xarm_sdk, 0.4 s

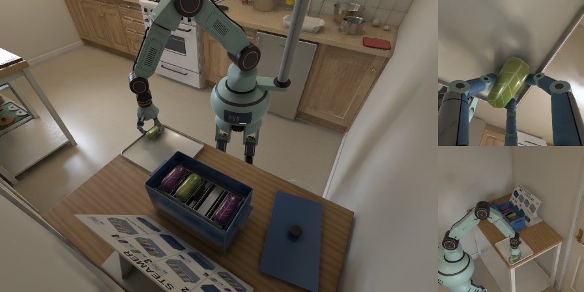R 278 -383 28, 1 3 -100, -45 -89 -3, 53, tips 0 -36 147, 29 17 146, -29 18 146. Base. Camera 1013 41 750, -68 -10 -72, -15 99 0
arm.set_servo_cartesian([278.4, -382.9, 27.9, -178.1, 0.3, -26.7])
arm.set_gripper_position(319)
arm.move_thumb(0.0, -36.0, 146.6)
arm.move_index(29.3, 17.3, 145.8)
arm.move_middle(-29.0, 17.6, 145.9)
base.move(0.0, 0.0, 0.0)

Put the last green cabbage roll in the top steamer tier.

arm.set_servo_cartesian([278.5, -382.8, 28.2, -178.1, 0.3, -26.7])
arm.set_gripper_position(211)
arm.move_thumb(0.0, -28.2, 145.1)
arm.move_index(24.9, 13.1, 145.6)
arm.move_middle(-25.9, 13.2, 145.7)
base.move(-0.2, 0.0, 0.0)
